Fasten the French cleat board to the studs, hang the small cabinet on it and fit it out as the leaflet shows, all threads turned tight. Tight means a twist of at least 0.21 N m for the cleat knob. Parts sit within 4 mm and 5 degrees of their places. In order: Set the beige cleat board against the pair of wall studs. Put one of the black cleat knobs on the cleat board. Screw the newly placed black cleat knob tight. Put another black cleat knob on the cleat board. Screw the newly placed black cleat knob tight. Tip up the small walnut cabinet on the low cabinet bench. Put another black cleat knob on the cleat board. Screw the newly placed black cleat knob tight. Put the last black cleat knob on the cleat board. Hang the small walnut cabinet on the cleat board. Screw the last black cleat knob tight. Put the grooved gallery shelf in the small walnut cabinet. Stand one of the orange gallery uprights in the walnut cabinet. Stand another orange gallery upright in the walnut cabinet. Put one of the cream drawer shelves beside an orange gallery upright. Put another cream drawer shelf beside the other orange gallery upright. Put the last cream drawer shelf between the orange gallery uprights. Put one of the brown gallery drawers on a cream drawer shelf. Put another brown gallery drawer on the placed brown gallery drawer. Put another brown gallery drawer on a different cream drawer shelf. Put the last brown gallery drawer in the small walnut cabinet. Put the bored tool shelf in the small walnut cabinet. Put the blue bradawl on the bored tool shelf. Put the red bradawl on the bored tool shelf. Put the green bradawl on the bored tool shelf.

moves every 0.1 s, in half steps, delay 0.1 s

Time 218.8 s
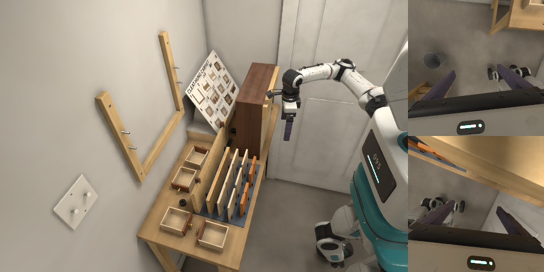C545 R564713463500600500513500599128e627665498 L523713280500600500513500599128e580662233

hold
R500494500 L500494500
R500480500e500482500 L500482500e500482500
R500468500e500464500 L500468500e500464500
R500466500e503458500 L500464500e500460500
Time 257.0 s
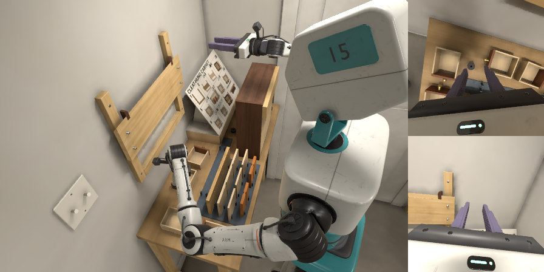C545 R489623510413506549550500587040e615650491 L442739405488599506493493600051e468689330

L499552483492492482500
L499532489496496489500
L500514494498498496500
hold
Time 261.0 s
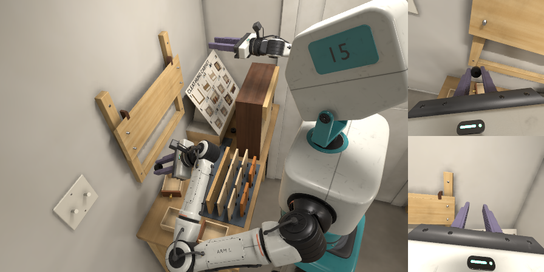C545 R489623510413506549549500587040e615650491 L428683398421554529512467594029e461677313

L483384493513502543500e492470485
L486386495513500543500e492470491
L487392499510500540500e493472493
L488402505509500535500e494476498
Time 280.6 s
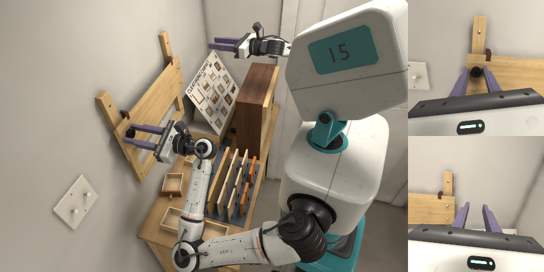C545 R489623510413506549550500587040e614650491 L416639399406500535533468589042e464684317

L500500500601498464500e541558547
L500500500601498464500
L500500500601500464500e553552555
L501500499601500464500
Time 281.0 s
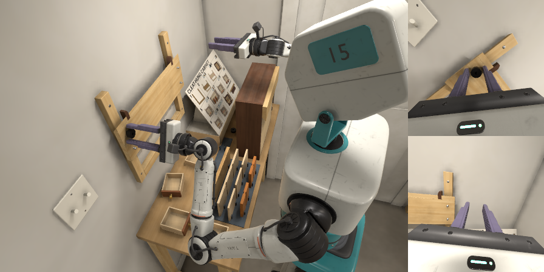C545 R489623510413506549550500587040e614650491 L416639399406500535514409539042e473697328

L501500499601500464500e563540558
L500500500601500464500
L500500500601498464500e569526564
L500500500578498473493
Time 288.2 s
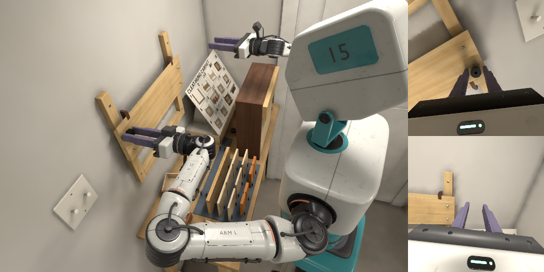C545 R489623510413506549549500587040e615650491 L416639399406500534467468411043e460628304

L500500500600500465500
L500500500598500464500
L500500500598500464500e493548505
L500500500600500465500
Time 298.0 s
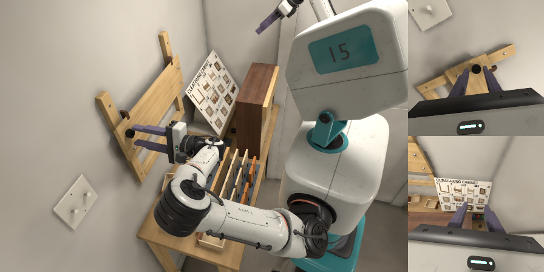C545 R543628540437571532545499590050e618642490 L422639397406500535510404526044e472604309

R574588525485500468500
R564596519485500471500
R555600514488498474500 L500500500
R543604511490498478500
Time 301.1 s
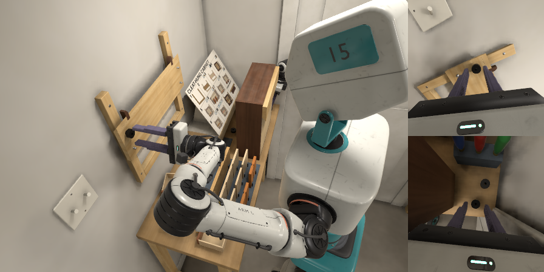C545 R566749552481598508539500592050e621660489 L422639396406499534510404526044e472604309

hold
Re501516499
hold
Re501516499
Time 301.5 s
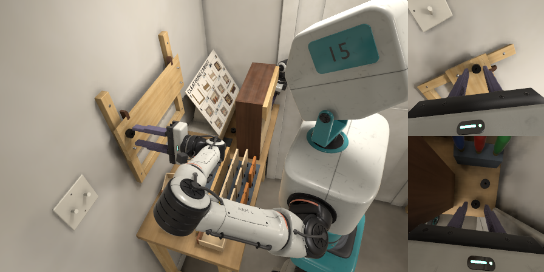C545 R566749553481598508539500592050e621663488 L422639396406499534510404526044e472604309

R499500501
hold
hold
hold
R500506500
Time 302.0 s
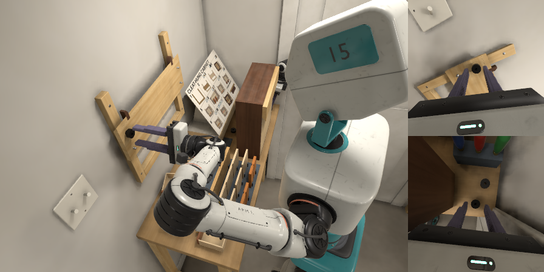C545 R566749553481598508539500592050e622665488 L422639396406499535510404526044e472604309

R497514500
R494520500
R496524502
R497526500
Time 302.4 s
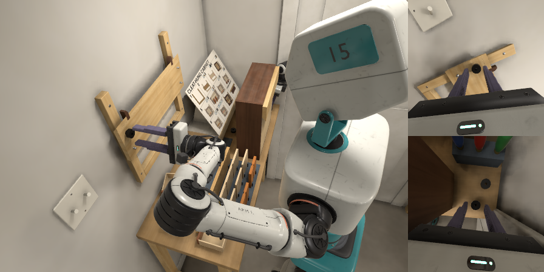C545 R566752553481598508539500592050e620666488 L422639396406499535510404526044e472604309

R496526499
R494522500
R496516502
R499508501
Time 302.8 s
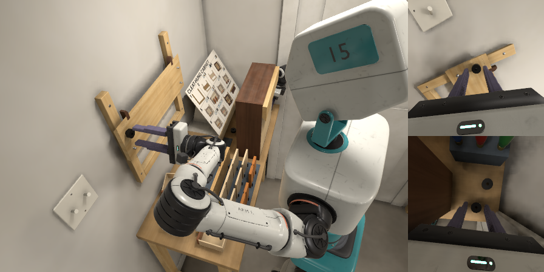C545 R565757553481598508539500592050e618669488 L422639396406499535510404526044e472604309

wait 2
R500500500500500500460
R500500500500500500460
R500500500500500500460
hold
R500500500500500500460
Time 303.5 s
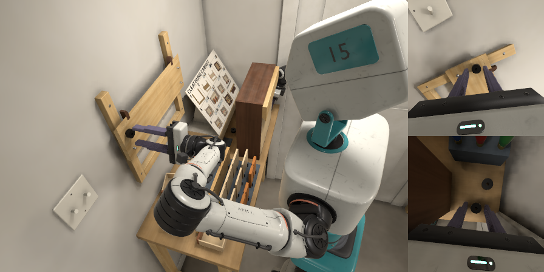C545 R565758553481598508539500592050e618670488 L422639396406499534510404526044e472604309

R500500500500500500490
R500498500500500500490
R500494500500500500490
R501488499
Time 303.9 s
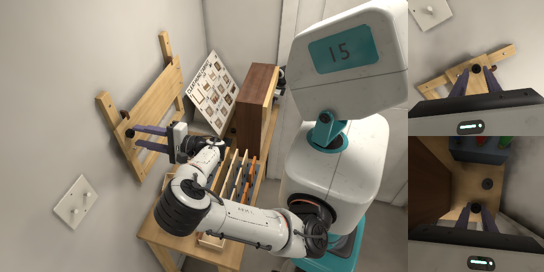C545 R565758553481598508539500592030e618670488 L422639396406499534510404526044e472604309

R507476495
R514464491
R526448483
R535434475
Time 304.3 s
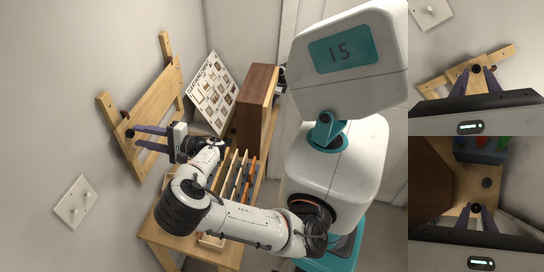C545 R566753552481598509539500592030e621666487 L422639396406499534510404526044e472604309

R542424468
R546418463
R546416460
R541414459
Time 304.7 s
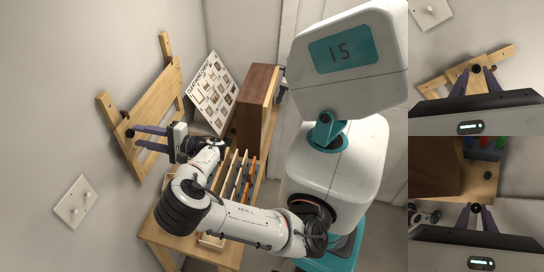C545 R575737546481598509539499592030e634651483 L422639396406499534510404526044e472604309

R536410457e543438463
R530408457
R523406459
R517404459
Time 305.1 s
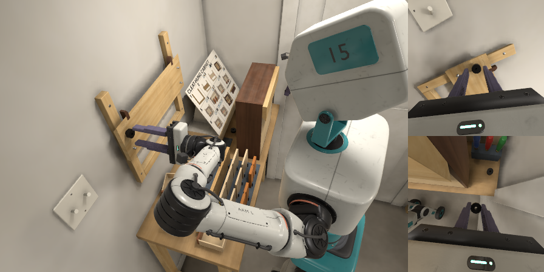C545 R583715535481598509539499592030e644636475 L423639396406499534510404526044e472604309

R510404458
R503404460
R493404459
R485406460
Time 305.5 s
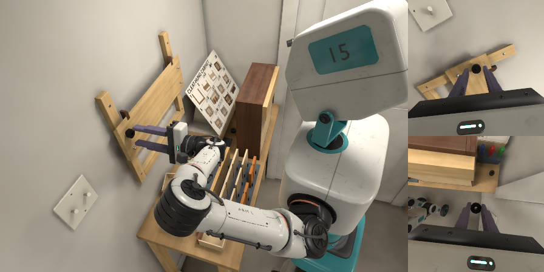C545 R585694527481598509539499592030e650628467 L422639396406499534510404526044e472604309

R473410461
R462414461
R450420463e476486519
R438428467e465482525
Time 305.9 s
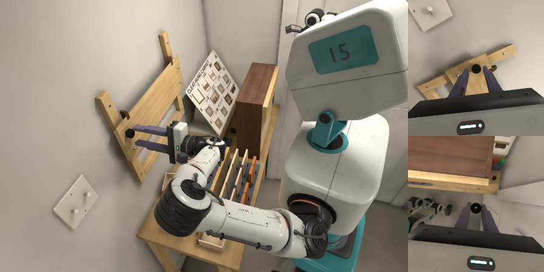C545 R579675518481598509539499592030e650624466 L423639396406499534510404526044e472604309

R426440472e454474528
R416450474e445462523
R408464480e437448517
R401474485
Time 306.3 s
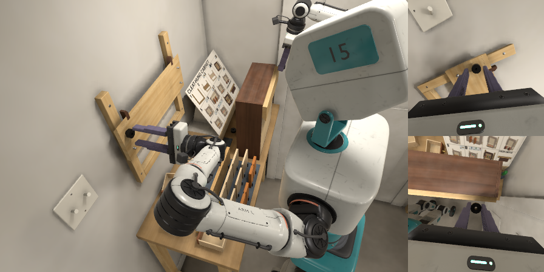C545 R565664512482598508539500592030e640618471 L423639396406499534510404526044e472604309

R396486488
R395498492
R395508495
R395514498
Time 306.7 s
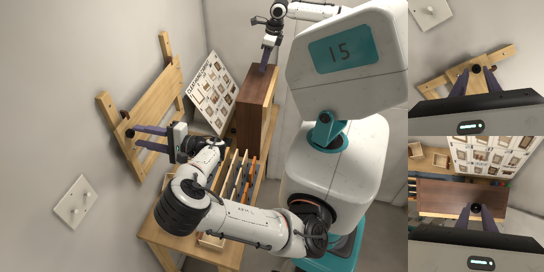C545 R543661509482598508539500592030e622606473 L423639396406499534510404526044e472604309

R395520504
R397526505e412502515
R398532506e415522524
R404534509e418530523
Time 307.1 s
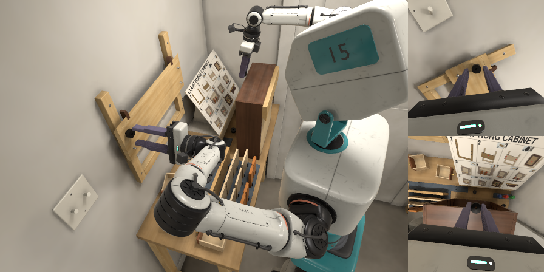C545 R518666509482598507539500592030e602602475 L422640396406500534510404526044e472604309

R414532510e425532519
R425528509e436534515
R447520509
R468514506
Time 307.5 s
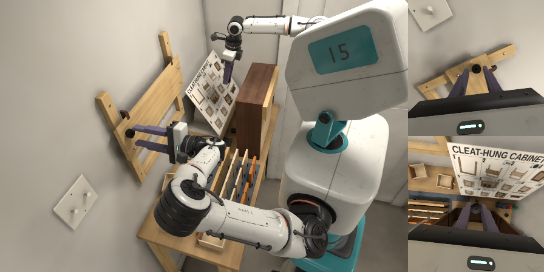C545 R500673510482598507539500592030e585609479 L422639396406500534510404526044e472604309

R485504502
hold
R499498501
hold
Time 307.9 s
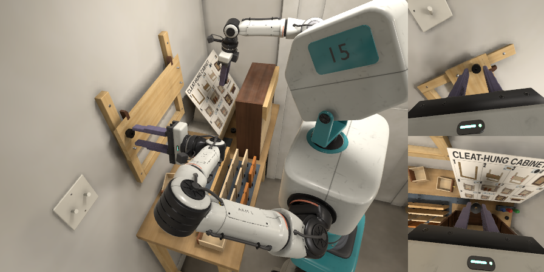C545 R498674511481598508539500592030e581610479 L422639396406499534510404526044e472604309

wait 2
B497500504
B490500514
B480499529
R501496496 L503498494 B471499544
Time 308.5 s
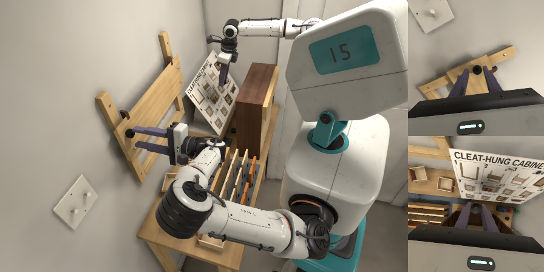C545 R496675509481598508537500593030e580610479 L423640393406500533509404526044e475604306

B463498555
R497498497 L501498496 B457498564
R499500498500498500500 B453497569
L502498499 B452497571
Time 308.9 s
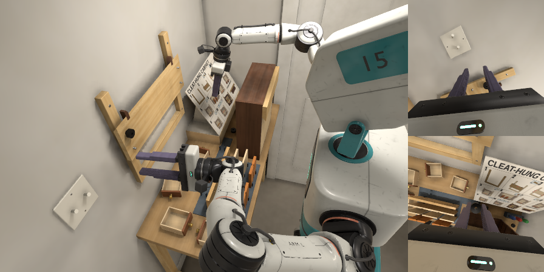C545 R486675487480598505522500597030e574610471 L433640361402500518505404527044e498604283

B454497569
B458497563
B464498554
B472499542
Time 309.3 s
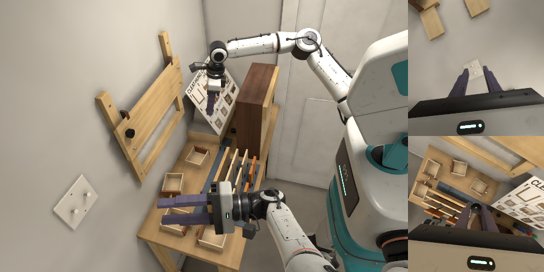C545 R480674460480598501503500600030e569610459 L451639326400499499500404527044e533604260

R499500503 L499500503 B481500528
R499502503 L497502503 B492500513
R500502506 L496502506
hold
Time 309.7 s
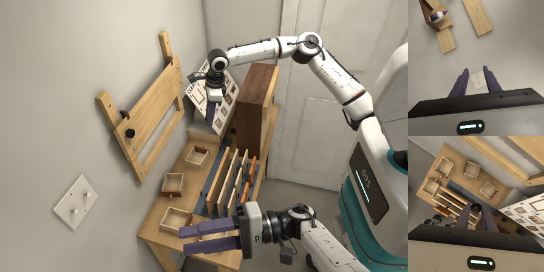C545 R480674443479598498491500600030e568610454 L466639307401499488497404527044e550604252

hold
R501498497
hold
hold
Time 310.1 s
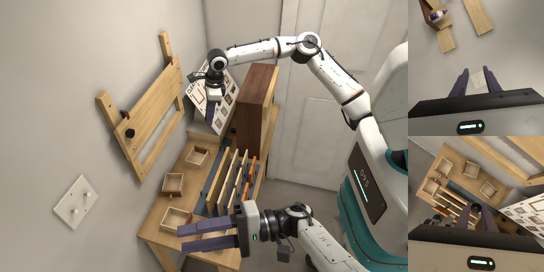C545 R479674444479598498492500600030e568610454 L465639308401499488497404527044e549604253

hold
hold
hold
Re498508505
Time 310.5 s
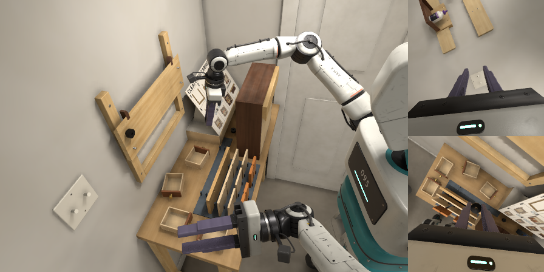C545 R479674444479598498492500600030e568610454 L465639308401499488497404527044e549604253

Re497520514
Re496526517
Re495528515
Re494526513
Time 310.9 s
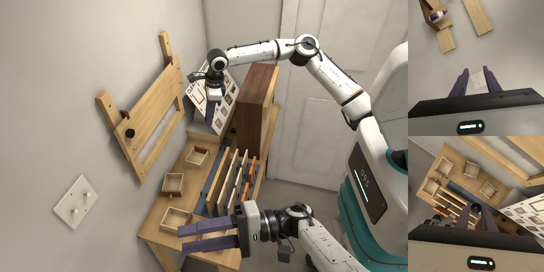C545 R479674444479598498492500600030e567614456 L465639308401499488497404527044e549604253

hold
hold
hold
R510508498500500496500
